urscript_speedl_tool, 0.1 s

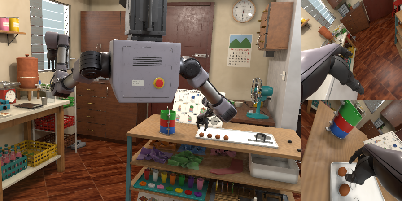R 380 508 1822, 7 99 13, -61 -6 79, 21, tips 15 22 124, 23 71 126, 5 43 75, -11 40 66, -27 37 60. L -575 143 1688, 0 100 0, 22 0 -98, 96, tips 15 12 123, 26 -105 124, 5 -106 125, -16 -106 122, -40 -102 103. Base. Camera 1357, 1 18 98, 100 -4 0

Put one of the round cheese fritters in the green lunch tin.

speedl(in_tool([0.004, -0.005, 0.050, 0.00, 0.00, 0.00]), a=5) # right
rq_move(201) # right
set_thumb([0.000, 0.000, 0.000]) # right
set_index([0.000, 0.000, 0.000]) # right
set_middle([0.000, 0.000, 0.000]) # right
set_ring([0.000, 0.000, 0.000]) # right
set_little([0.000, 0.000, 0.000]) # right
speedl(in_tool([0.000, 0.000, 0.000, 0.00, 0.00, 0.00]), a=5) # left
rq_move(0) # left
set_thumb([0.000, 0.000, 0.000]) # left
set_index([0.000, 0.000, 0.000]) # left
set_middle([0.000, 0.000, 0.000]) # left
set_ring([0.000, 0.000, 0.000]) # left
set_little([0.000, 0.000, 0.000]) # left
set_base([0.000, 0.000, 0.00])
